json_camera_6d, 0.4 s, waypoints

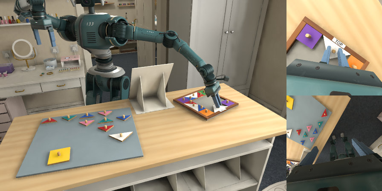R -511 -274 1057, 4 89 45, -86 -20 47, 110. L 429 51 1148, 39 90 18, -56 39 -73, 23. Base. Camera 613, -4 -89 -45
{"right": {"position": [-0.511, -0.274, 1.057], "rotation": [-0.507, 0.401, -0.763, -0.861, -0.198, 0.468], "gripper": 0.110}, "left": {"position": [0.429, 0.051, 1.148], "rotation": [0.731, -0.182, -0.658, -0.561, 0.388, -0.731], "gripper": 0.023}, "base": [0.000, 0.000, 0.000]}

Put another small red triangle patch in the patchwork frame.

{"right": {"position": [-0.510, -0.274, 1.057], "rotation": [-0.507, 0.401, -0.763, -0.861, -0.198, 0.468], "gripper": 0.110}, "left": {"position": [0.421, 0.032, 1.134], "rotation": [0.736, -0.159, -0.658, -0.568, 0.384, -0.728], "gripper": 0.023}, "base": [0.000, 0.000, 0.000]}
